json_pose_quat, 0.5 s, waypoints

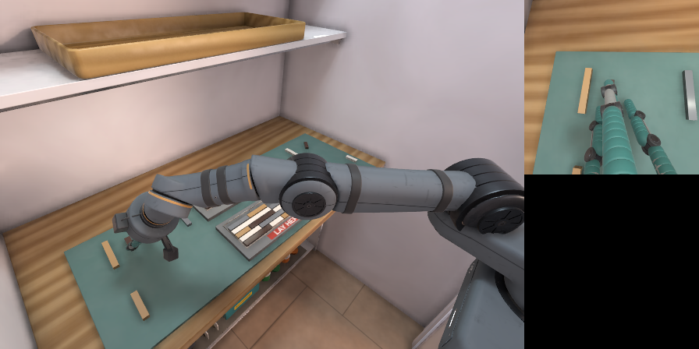R 784 375 64, 61 16 -78, 59 -75 31, 41. Camera 256 472 612, 54 -58 -61, -71 -70 4
{"arm": {"position": [0.784, 0.375, 0.064], "rotation": [0.044, 0.873, 0.353, 0.332], "gripper": 0.041}}

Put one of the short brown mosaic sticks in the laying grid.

{"arm": {"position": [0.790, 0.385, 0.059], "rotation": [0.054, 0.871, 0.338, 0.352]}}
